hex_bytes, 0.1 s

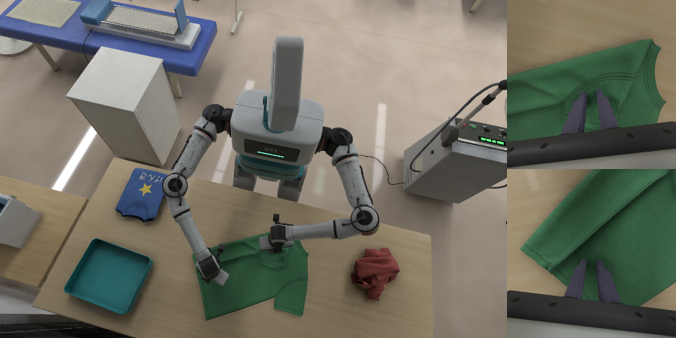R -130 1305 157, 0 100 0, 83 0 -55, 21. L 118 1304 267, 0 100 -1, 99 0 16, 21. Base. Camera 2100, 2 89 46, 100 -2 0

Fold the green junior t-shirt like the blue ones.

800800800800800800D638007F6801808807803D63800800800
